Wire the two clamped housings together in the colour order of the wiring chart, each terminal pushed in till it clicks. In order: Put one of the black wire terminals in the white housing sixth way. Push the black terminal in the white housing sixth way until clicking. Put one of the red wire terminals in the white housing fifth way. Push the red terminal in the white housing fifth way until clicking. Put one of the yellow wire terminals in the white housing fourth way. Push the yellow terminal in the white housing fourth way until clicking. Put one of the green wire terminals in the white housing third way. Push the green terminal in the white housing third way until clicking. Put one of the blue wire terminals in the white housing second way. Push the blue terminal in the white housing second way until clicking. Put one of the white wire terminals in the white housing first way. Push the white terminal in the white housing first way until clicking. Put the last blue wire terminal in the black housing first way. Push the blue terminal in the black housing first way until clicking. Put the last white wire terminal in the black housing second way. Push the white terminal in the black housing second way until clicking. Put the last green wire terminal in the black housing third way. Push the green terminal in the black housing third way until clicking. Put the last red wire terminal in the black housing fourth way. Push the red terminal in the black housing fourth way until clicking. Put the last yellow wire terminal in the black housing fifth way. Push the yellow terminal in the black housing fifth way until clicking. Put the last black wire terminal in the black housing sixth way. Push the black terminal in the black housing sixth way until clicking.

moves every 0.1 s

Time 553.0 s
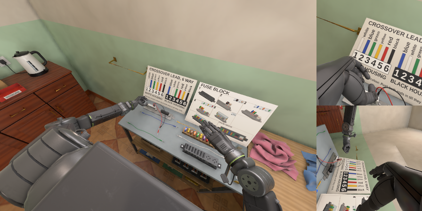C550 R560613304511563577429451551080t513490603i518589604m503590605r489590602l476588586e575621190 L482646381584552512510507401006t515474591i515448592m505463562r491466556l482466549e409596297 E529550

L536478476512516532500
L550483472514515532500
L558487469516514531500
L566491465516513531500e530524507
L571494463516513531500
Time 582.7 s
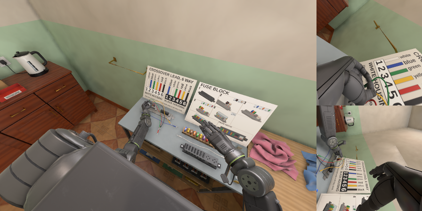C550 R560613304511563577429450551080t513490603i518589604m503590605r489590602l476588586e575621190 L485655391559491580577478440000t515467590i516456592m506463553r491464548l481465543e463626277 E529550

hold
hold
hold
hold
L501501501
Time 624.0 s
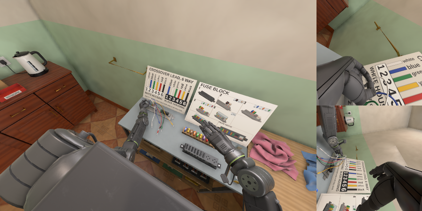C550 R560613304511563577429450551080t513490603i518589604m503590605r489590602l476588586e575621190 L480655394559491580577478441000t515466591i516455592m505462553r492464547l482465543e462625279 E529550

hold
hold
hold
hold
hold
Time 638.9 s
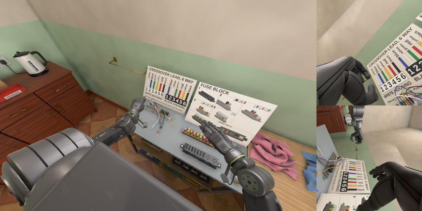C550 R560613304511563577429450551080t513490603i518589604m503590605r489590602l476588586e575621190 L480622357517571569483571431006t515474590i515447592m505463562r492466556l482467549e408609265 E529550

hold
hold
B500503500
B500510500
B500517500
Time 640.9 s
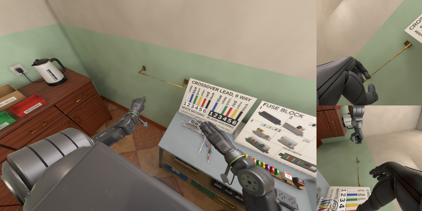C550 R560613304511563577429451551080t513490603i518589604m503590605r489590602l476588586e578621189 L480622357517571568483571431006t515474590i515447592m505463562r492466556l482467549e411609263 E529550

B500567500
B500565500
B500562501
B500558501
B500553501
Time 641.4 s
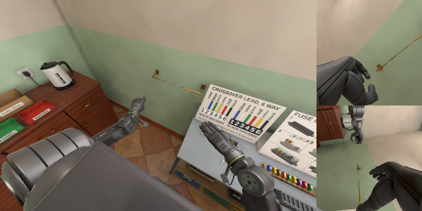C550 R560613304511563577429451551080t513490603i518589604m503590605r489590602l476588586e578621189 L480622357517571568483571431006t515474590i515447592m505463562r492466556l482467549e411609263 E529550

B500548500
B500542500
B500536500
B500530500
B500523500
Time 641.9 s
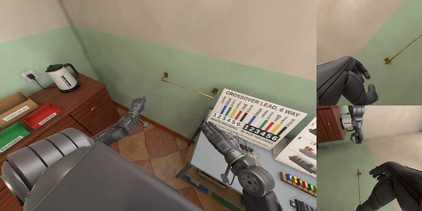C550 R560613304511563577429451551080t513490603i518589604m503590605r489590602l476588586e577621189 L480622357517571568483571431006t515474590i515447592m505463562r492466556l482467549e410609264 E529550

B500516500
B500509501
hold
hold
hold
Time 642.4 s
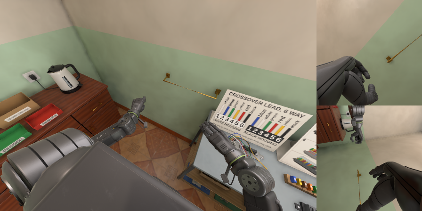C550 R560613304511563577429450551080t513490603i518589604m503590605r489590602l476588586e575621190 L480622357517571569483571431006t515474590i515447592m505463562r492466556l482467549e408609265 E529550

hold
hold
E495500
E475500
E444500
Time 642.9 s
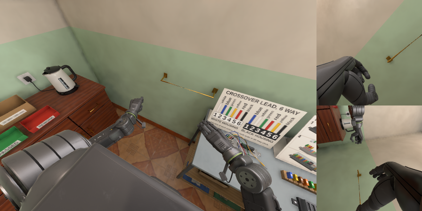C550 R556613307507563577427451547080t513490603i518589604m503590605r489590602l476588586e577621194 L474622356514571569486571431006t515474590i515447592m505463562r492466556l482467549e407609260 E526550

E409500
E379500
E360500
E353500
E360500
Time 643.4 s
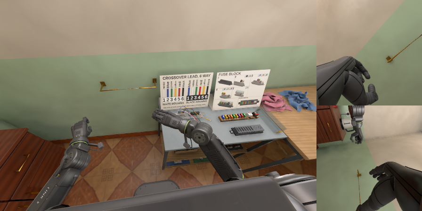C550 R499613324459563565413451493080t513490603i518589604m503590605r489590602l476588586e584621247 L403622313469571563531571436006t515474590i515447592m505463562r492466556l482467549e409609196 E489550

E379500
E410500
E446500
hold
hold
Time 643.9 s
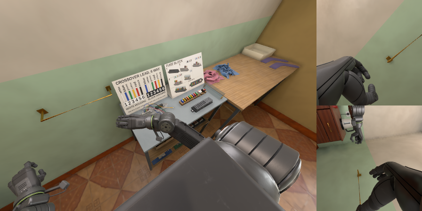C550 R464613316437563545423450461080t513490603i518589604m503590605r489590602l476588586e572621277 L380622269447571547553571453006t515474590i515447592m505463562r492466556l482467549e429609163 E466550

hold
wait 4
Ri499500500m500493500r500498500
Ri497500500m500474495r500479500l501492504
Ri496500500m501455478r501454487l503466504
Ri496500500m502456461r502450465l506447486
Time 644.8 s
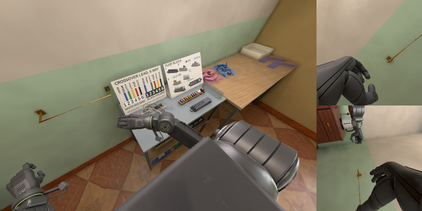C550 R464613316437563545423450460074t513490603i515589604m504563600r490567602l477577591e572621278 L380622268447571546553571453006t515474590i515447592m505463562r492466556l482467549e429609163 E466550

Rm501474463r502466454l505455465
Rm500491479r501489468l503478463
Rm501498492r501498486l500496477
Rr500500496l500500493
Rl501500498e503498505
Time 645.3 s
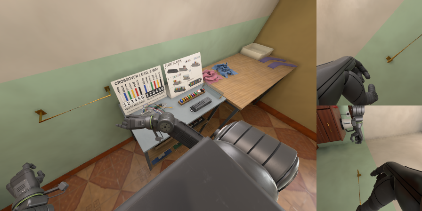C550 R464613316437563545423450460060t513489603i513588604m505536563r492534557l482532553e572621278 L380622268447571546553571453006t515474590i515447592m505463562r492466556l482467549e429609163 E466550

Rl501500498e514489522
Re524478540
Re528469552
Rl500501499e526465554
Re521464551
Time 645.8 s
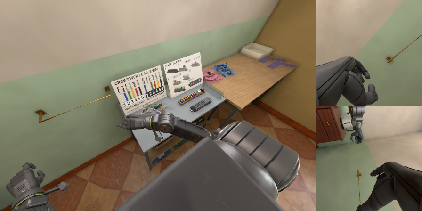C550 R463613316437563545423451460060t513489603i513588604m506536562r492534556l482532551e579614291 L380622268447571546553571453006t515474590i515447592m505463562r492466556l482467549e429609163 E466550

Re515465546
Re511466541
Re507468537
Re504469534
Re502470531
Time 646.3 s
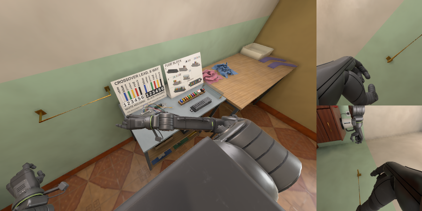C550 R464613316437563545423451460060t513489603i513588604m506536562r492534556l482533550e583601307 L380622268447571546553571453006t515474590i515447592m505463562r492466556l482467549e429609163 E466550

Re500471529
Rt500501500i500499500e499473526
R509501505496506503500t500506501i500493500e508486506 L509500507499504502500
R519504512492513508500t500509499i500488493e519504478 L520501517498508505500
R529507518488521512500t500512494i500489490e528522450 L534503530497515508500
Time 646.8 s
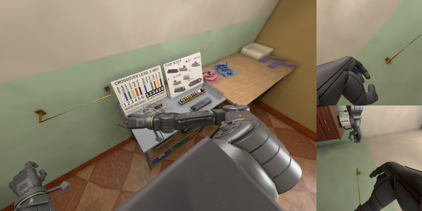C550 R466614317437563546422447466050t513495604i513579605m506536562r492534556l482533550e585593313 L382622270447570547551571451006t515474590i515447592m505463562r492466556l482467549e429610163 E466550

R536509522486525515500t500513488i500490487e528531430 L546505541496520510500
R540510524485528516500t500511488i501490492e523535418 L553506549495524512500
R541511526485530516500t500512492i501489496e514535410 L557506553495526513500
R542511527485530515500t501511496i501490499e504534407 L559506555495527514500
R542511528485531515500t501510499i501489500e493531409 L560507555495527514500
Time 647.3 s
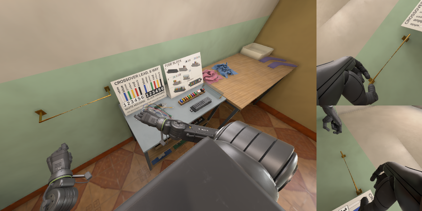C550 R479617327442560554431428505023t513514591i514562592m506536562r492534556l482533550e593605284 L401625290452566558522573435006t515474590i515447592m505463562r492466556l482467549e425614174 E466550

R542511528485531515500t501510500i500495500 L560507556494528514500
R542512527484531516500i501495500 L561506556494528514500
R542512527484530516500t501505500i501496500 L560506556494528514500
R541511527484530515500t500501499i500498499 L560506556494528514500
R541511527484530515500t500502497i501491496m500500499r500500499l500500499 L560506557494528514500e474492566
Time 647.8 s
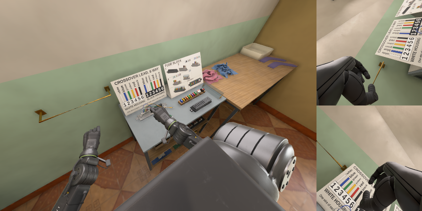C550 R495621338452562562457422545008t515524591i515553592m506536562r492534556l482533550e586614255 L425627313462562569482568429006t515474590i515447592m505463562r492466556l482467549e418617194 E466550

R541512526484531515500t500499500i500499500m499500500r500500499l500500499 L560506557494528514500e474486571
R540513527483531515500t500501500i500499500e466512473 L559506556494528513500
R539514527483530514500t501510497i501493497m500500499r500500499l500500499e473510488 L557506554494528513500
R538515528482530513500t500502501i500502501m500501500r500500501l500500501e484509504 L552505549494525512500
R538516528482530512500t500499501r500500501e491508516 L545504543495522511500
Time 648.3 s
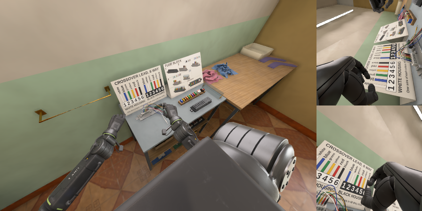C550 R511626349464568563496431572000t515530589i516547589m505536561r492534555l482533549e575619247 L449630336477562575446556437006t515474590i515447592m505463562r492466556l482467549e411611223 E466550

R537518529481530510500t500496502m500500501e490510523 L532502530496515508500
R535522529479530508500e485512527
R527530529476526503500
R517539527473521496500 L502499500500502500500
R506550524473513491500
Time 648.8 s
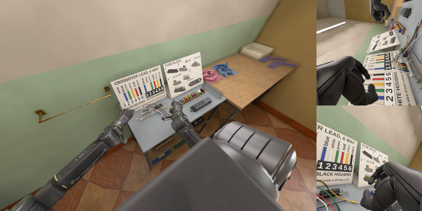C550 R523636361480583552530455584006t515526591i515553592m505536562r492534556l482533550e569623258 L457631343482563576434549443006t515474590i515447592m505463562r492466556l482467549e410605234 E466550

R498559520474507487500
R495559513480503489500
R496553506e486503517
R498538501
hold
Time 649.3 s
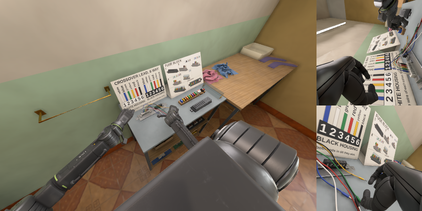C550 R523659366494595531531473591006t515526591i515553592m505536562r492534556l482533550e562625268 L457631343483563576434550444006t515474590i515447592m505463562r492466556l482467549e410605234 E466550

hold
R500502499
hold
hold
R498502498496490497500t500504500i500496500
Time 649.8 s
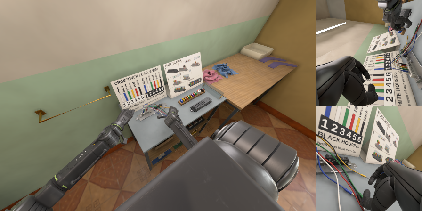C550 R523661366494595531531473591006t515526591i515553592m505536562r492534556l482533550e561626268 L457631343483563576434550444006t515474590i515447592m505463562r492466556l482467549e410605234 E466550

R496505497492481495500t500507498i500495498m500500499r500500499l500500499
R495508496489473493500t500503500i500498500m500501500r500499500
R494509496488470493500t500505497i501495497m500500499r500500499
R494510496488469493500t501511494i502489494m500500498r500500498l501500498
R493510495488468493500t500499500i500499500m500500501r500501500l501500500
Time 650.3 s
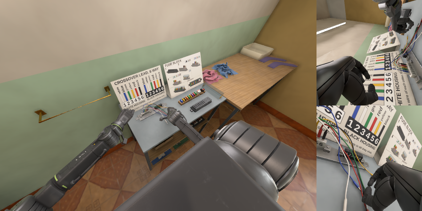C550 R520665365495599516499484599000t515534588i516545589m505536561r492534554l482533549e572621276 L457631343483563576434550444006t515474590i515447592m505463562r492466556l482467549e410605234 E466550

R493512495488468493500t500496503i499504503r500500501 L500499499
R493515495488470494500
R496517496491478495500l500500501
R498517498494486497500
R499515498497493499500
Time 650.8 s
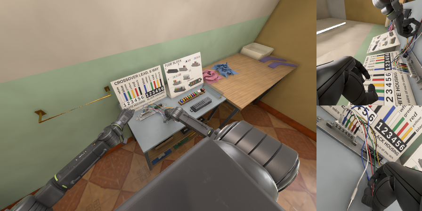C550 R518671363500600501463499593000t515530591i515549592m505537563r492534555l482533550e580614288 L457631343483563576434550444006t515474590i515447592m505463562r492466556l482467549e410605234 E466550

R498512498
R494508494e497501501
R489504490
R485501487
R483500485
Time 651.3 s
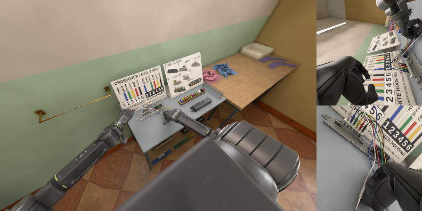C550 R516675361500600500461500592000t515530591i515549592m505537563r492534555l482533550e578615288 L457631343483563576434550444006t515474590i515447592m505463562r492466556l482467549e410605234 E466550

R484499484
R484499483
R484499483
R486498484
R491493488501502501500
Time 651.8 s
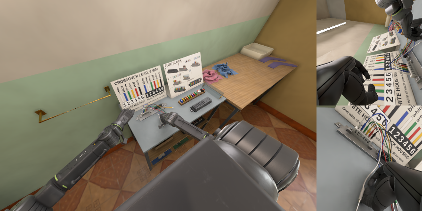C550 R509675355500600500461500592000t515530591i515549592m505537563r492534555l482533550e575617285 L457631343483563576434550444006t515474590i515447592m505463562r492466556l482467549e410605234 E466550

R499487493502504501500
R505479497503507502500
R509473499504510502500
R513472503506516503500
R515473508508522505500
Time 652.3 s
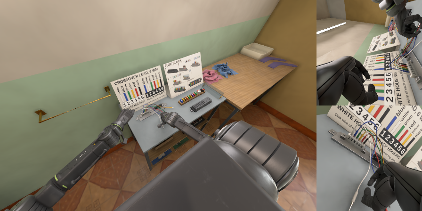C550 R511667354498600504471495595000t515530591i515549592m505537563r492534555l482533550e576618280 L457631343483563576434550444006t515474590i515447592m505463562r492466556l482467549e410605234 E466550

R517480512509526506500
R517486515510528506500
R516493516511529506500
R516497517511529506500e470514482
R516499517511530506500e467513485
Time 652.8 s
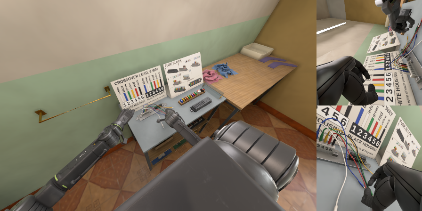C550 R517661360493598519508482598000t515530591i515549592m505537563r492534555l482533550e569623272 L457631343483563576434550444006t515474590i515447592m505463562r492466556l482467549e410605234 E466550

R515499517511528506500
R510499512508521504500
hold
hold
hold
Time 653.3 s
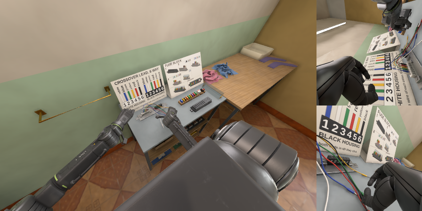C550 R521661365494595530534474590000t515530591i515549592m505537563r492534555l482533550e560626269 L457631343483563576434550444006t515474590i515447592m505463562r492466556l482467549e410605234 E466550

hold
R495506504492500498500t500498500i500501500
R488513509483501497500
R484518512478501496500
R483519511477500496500
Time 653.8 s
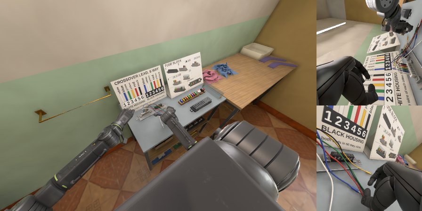C550 R518665367497598517535485593002t515529591i515550592m505537563r492534555l482533550e555626275 L457631343483563576434550444006t515474590i515447592m505463562r492466556l482467549e410605234 E466550

R487518508482500497500
R492515504488500498500
R496513501
R499511500
R500509501
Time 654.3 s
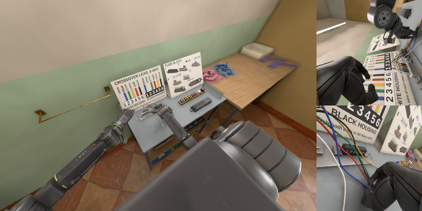C550 R515671369500600500535500594002t515529591i515550592m505537563r492534555l482533550e549625283 L457631343483563576434550444006t515474590i515447592m505463562r492466556l482467549e410605234 E466550

R502508503
R502506504
R503505504
R502504503
R501503501
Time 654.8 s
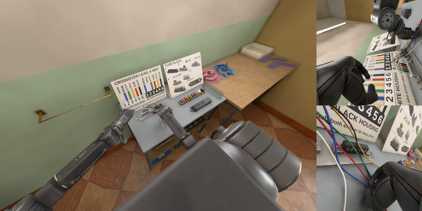C550 R516674370500600500535500594002t515528591i515550592m505537563r492534555l482533550e549625284 L457631343483563576434550444006t515474590i515447592m505463562r492466556l482467549e410605234 E466550

R500502500
hold
Ri500501500
hold
hold
